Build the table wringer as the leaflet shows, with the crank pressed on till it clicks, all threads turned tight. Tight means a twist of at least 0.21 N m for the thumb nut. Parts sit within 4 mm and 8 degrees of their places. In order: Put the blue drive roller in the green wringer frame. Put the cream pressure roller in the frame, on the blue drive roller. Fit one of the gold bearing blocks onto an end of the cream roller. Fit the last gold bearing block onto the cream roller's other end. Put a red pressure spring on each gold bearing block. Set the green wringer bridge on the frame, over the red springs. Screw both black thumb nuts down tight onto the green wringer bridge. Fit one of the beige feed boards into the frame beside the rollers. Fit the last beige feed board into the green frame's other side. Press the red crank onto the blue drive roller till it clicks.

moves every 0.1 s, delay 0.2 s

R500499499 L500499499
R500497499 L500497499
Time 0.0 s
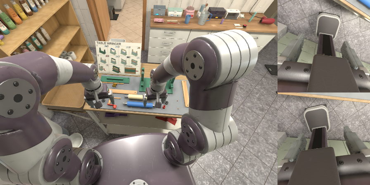C556 R523649331500600500599500517094e535536291 L454636322500600499598500517094e450533271

R500490499e500491500 L500490499e500491500
R500482499e500482500 L500482499e500482500
R500476499e500478499 L500476499e500478499
R500475499e501478497 L500475499e500479497
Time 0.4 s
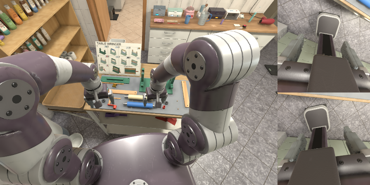C556 R522648331500600500599500517094e535537290 L454635321500600499598500517094e450534270

R500476499e501479498 L500476499e500480498
R500479499e500480500 L500479499e500480500
R500483499e499481503 L500483499e500480503
R500490499e498485506 L500490499e500484505
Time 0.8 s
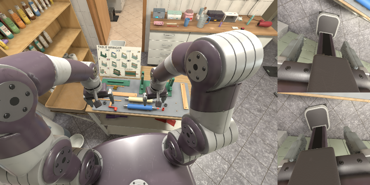C556 R522647331500600500599500517094e535536290 L454634322500600499599500517094e450534269

hold
hold
hold
hold
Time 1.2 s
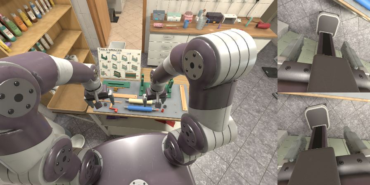C556 R522649331500600500599500517094e535536291 L454636321500600499598500517094e450533271

hold
B502497498
B507490492
B514479483
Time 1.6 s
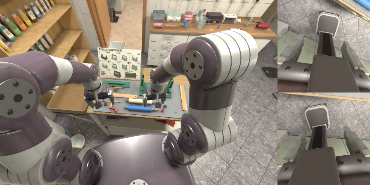C556 R522649331500600500599500517094e535536291 L454636322500600499598500517094e450533271

B521468474
B526459467
B530453462
B532449459
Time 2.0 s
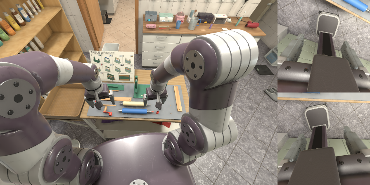C556 R524649331500600500599500517094e535536292 L456636322501600499598499517094e450533270

B532448459
B531450461
B528456465
B523463470
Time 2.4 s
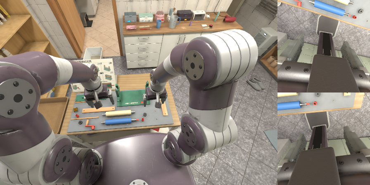C556 R522649330500600500599500517094e531536288 L454636321500600499599500517094e447533266

B518472477
B511483486
hold
hold
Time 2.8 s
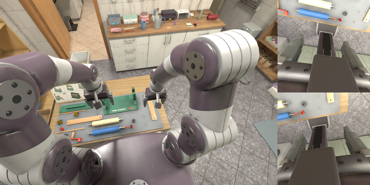C556 R522649330499600500599501517094e532536288 L454636321500600499599500517094e447533267

hold
hold
hold
hold
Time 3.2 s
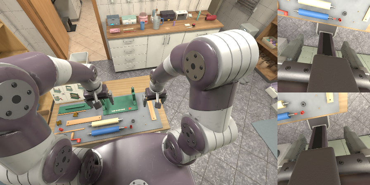C556 R523649331500600500599500517094e536536292 L455636322500600499598500517094e451533271

hold
hold
hold
hold
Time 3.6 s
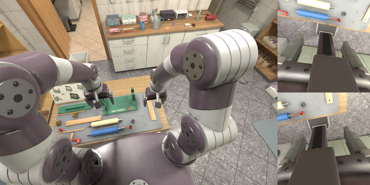C556 R522649331500600500599500517094e534536290 L454636321500600499598500517094e449533270

L498506498500496500500
L497515498500491500494
L495527498500484500500
L492538497500478500494
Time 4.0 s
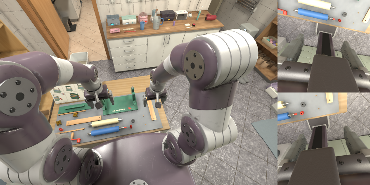C556 R522649331500600500599500517094e535536291 L454638321500600499598500522090e450533272

L489548495501472500500
L487555494501467500494
L486558494501465500500
L486559494501465501494
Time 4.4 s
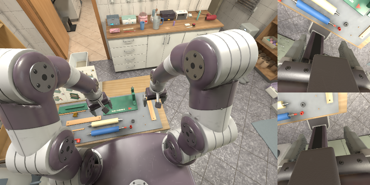C556 R522649331500600500599500517094e535536291 L450656320500600499583500555076e449538283

L486559494501465501500
L487559493501465500494e485548547
L487558493501465500500e483552543
L487556493501466500496e482555535
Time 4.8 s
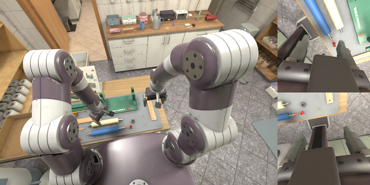C556 R522649331500600500599500517094e535536291 L444683318500600498544501590064e445554305

L488550493502470500500e484551526
L490541495502475501500
L494529496501482501500
L496518497501489500500
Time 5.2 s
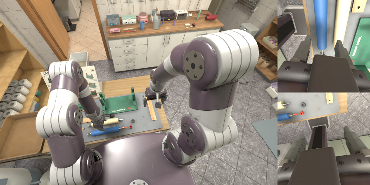C556 R523649330500600500599500517094e535536290 L439706315500600499497501600060e438577320

L498509498501495500500
L500502499500498500497
L501499500500500500497
hold
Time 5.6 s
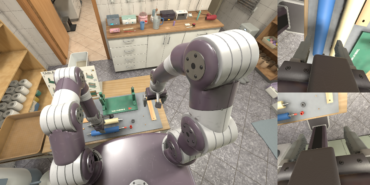C556 R522649331500600500599500517094e535536290 L437713315500600500482500598060e435587324

hold
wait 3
L500499498
hold
hold
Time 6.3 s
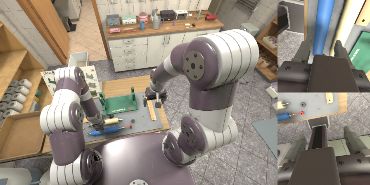C556 R522649331500600500599500517094e535536291 L437713315500600500483500598057e435587324

hold
L501506498
L501514496
L501522495
L501527495500499501500
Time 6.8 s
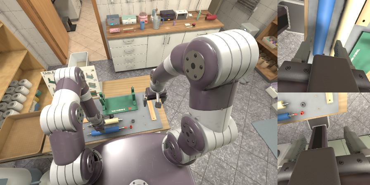C556 R522649331500600500599500517094e535536291 L437714315500600500483500598057e435588324

L501528496
L501525497501500500500
L500518498
L500511499
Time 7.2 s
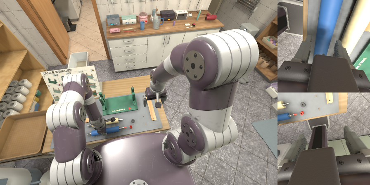C556 R522649331500600500599500517094e535536290 L437725313499600499482501598057e435600326

L500505499
hold
hold
L501499499500500500460
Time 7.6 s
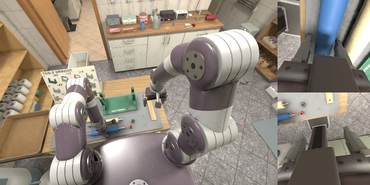C556 R523649330500600500599500517094e535536290 L437731313500600500482500598057e435606327

L501499499500500500460
L500499499500500500460
L500500498500500500490
L500500498500500500490
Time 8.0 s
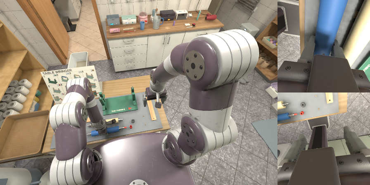C556 R522649330500600500599500517094e535536290 L437731313500600500482500598041e435606327

L500500498500500500490
hold
hold
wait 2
L501491498
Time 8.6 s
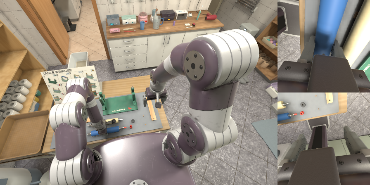C556 R522649330500600500599500517094e535536290 L437731313500600500482500598041e435606327

L501480500
L503466508
L506455514
L507447520
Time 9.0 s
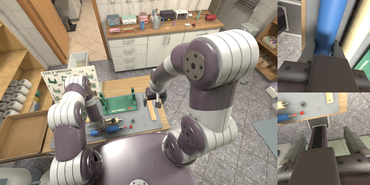C556 R523649330500600500599500517094e535536290 L438726313500600500482500598041e435602326

L508444523
L509444524
L509444524
L508444525
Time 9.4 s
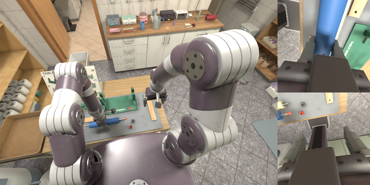C556 R522649330500600500599500517094e535536290 L441703322500600500482500598041e440580322

L509445528
L512451534
L515459541
L517470548
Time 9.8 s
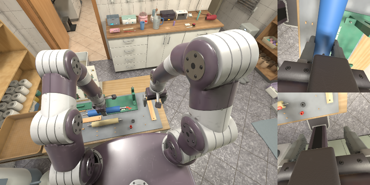C556 R523649331500600500599500517094e535536291 L445680334500600500482500598041e446559311

L519481553
L520491555
L519497553
L516503543
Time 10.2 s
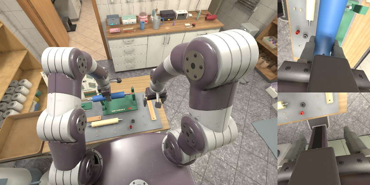C556 R522649331500600500599500517094e535536291 L453669355500600499482501598041e450557311

L512510530
L507522516
L502532506501499500500
L499530501
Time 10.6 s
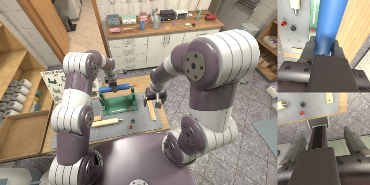C556 R522649330500600500599500517094e535536290 L459673372500600499482501598041e454568320

L499521499
L499509498
L500501498
hold
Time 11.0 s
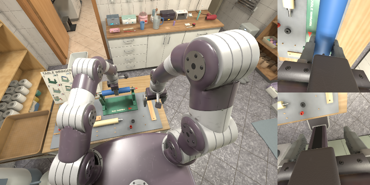C556 R523649330500600500599500517094e535536290 L459685373500600499481501598041e455578325

hold
hold
hold
L500504498
L500512497500501500500
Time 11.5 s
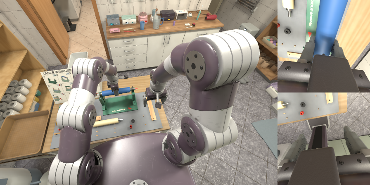C556 R522649330500600500599500517094e535536290 L459685373500600500481500598041e455578325

L500522496
L500529497
L500534498
L500535498
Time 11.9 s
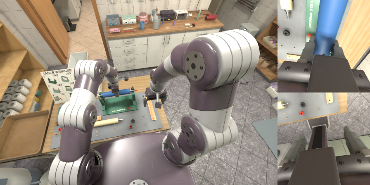C556 R522649330500600500599500517094e535536290 L459691373500600499482501598041e455583327

L501534498
L501532498
L500524498
L500514498
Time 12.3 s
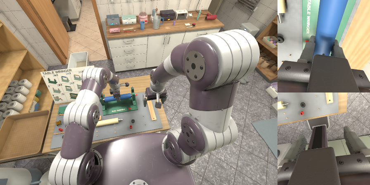C556 R522649330500600500599500517094e535536290 L460707372500600499482501598041e456596330

L500506498
hold
hold
hold
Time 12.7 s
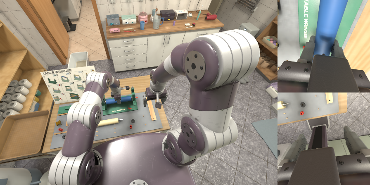C556 R523649330500600500599500517094e535536290 L460716372500600500482500598042e456603331

L500499498500500500515
hold
hold
hold
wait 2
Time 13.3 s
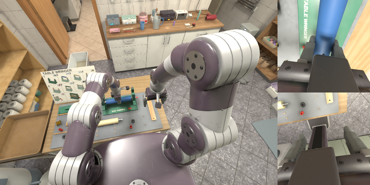C556 R522649330500600500599500517094e535536290 L460716372500600500482500598055e456603331

L499494499
L499485500
L499475498
L498467495
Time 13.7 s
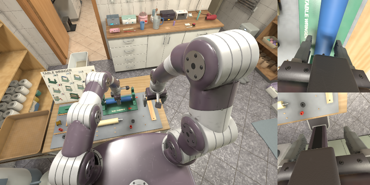C556 R522649330500600500599500517094e535536290 L459714372500600500482500598056e456602331

R497502498500498500500 L494470486500501500500
R490506498500495500500 L488483473
R480513499500490500495 L482495460499502500497
R469520500500485500500 L477502450499502499497
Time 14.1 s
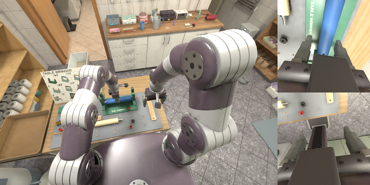C556 R521650330500600500598500519094e534536291 L457702368500600500483499599056e455590329

R460527500500481500496 L474505445499502499500
R454532499501477501500 L472506443499502500500
R451534499501474501495 L468506445499502501500
R450534499500474501500 L462507451500503500500
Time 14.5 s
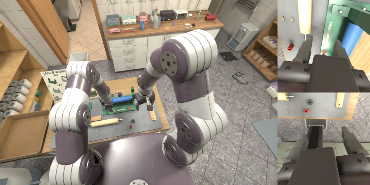C556 R507660331501600499591499542085e526541299 L447703347501600500486500599053e448581325

R449535499500474501496 L453508462500503500500
R449535499501474502500 L445509477499503500497
R450535499500475502495 L441510493499503500497
R450536499500474501500 L440510508499503500500
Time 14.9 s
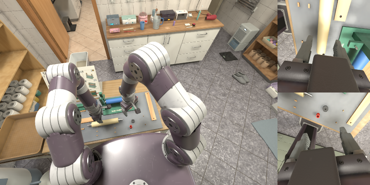C556 R485676331501600500568499574076e507554308 L429707328500600500490500600053e434580321

R450536500500474501496 L440509518500502500500
R451535500500474502500 L441508522500502500500
R452534499501474502496 L442508522500502501500
R452534499501474502500e483524498 L443508522500502502500e476529491
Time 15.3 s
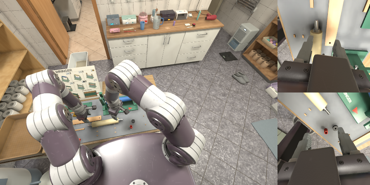C556 R464692332501600499534500594067e491571311 L404711333502600499494501600050e415586317

R454533499500476501496 L445507521500502502500
R459531500500479500500 L448506520500502501500
R467523500500483501500 L457505517500502501500
R478515499500488502500 L471504512
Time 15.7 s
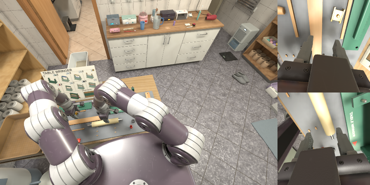C556 R443706332501600499498501600059e478590310 L380715342501600499497501600050e403597314

R489508499501493502500 L484501507
R497502499
hold
L501499499
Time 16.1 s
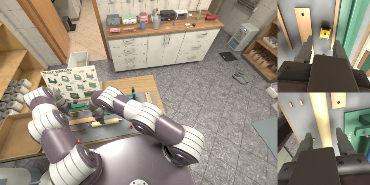C556 R435713332501600500482500598059e474602308 L369717347501600499499501600050e399607312

R500499500
hold
hold
R502499499
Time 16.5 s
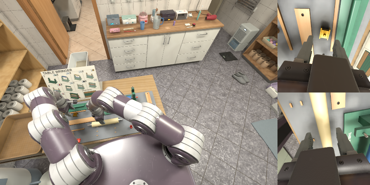C556 R434712332500600500482500598059e474602308 L368717347500600499499501600050e398608313

hold
L502498500
L502498500
hold
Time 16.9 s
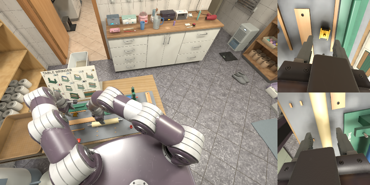C556 R435712332500600500482500598059e474602309 L368717347500600499499501600050e398607313

hold
R501506499
R502513499
R503523498500501500500
R503530498
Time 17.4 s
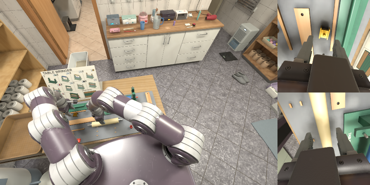C556 R435714332500600500482500598059e474603309 L369717348500600499499501600050e398607313

R502530498
R502526499500500500500
R502519499
R502511499
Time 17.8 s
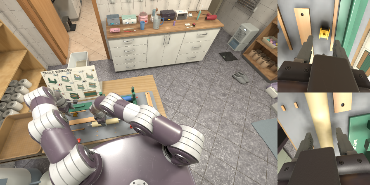C556 R435726332500600500483500599059e474615309 L369717348500600499499501600050e399607313

R501504499
R501501499
hold
R501499499500500500460
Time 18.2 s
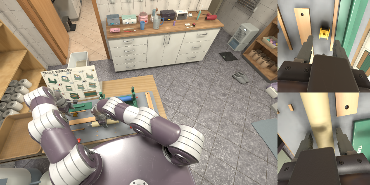C556 R435732332501600500483501599059e474621308 L369717347500600499499501600050e399607313

R501498499500500500460
R501498499500500500460
R501498499500500501490
R501498499500500501490
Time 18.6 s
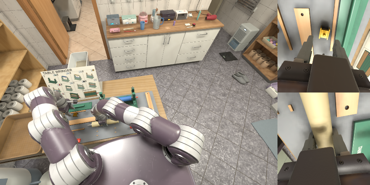C556 R435732332501600500483501599041e474622308 L369717347500600499499501600050e399607313

R501499499500500500490
hold
hold
hold
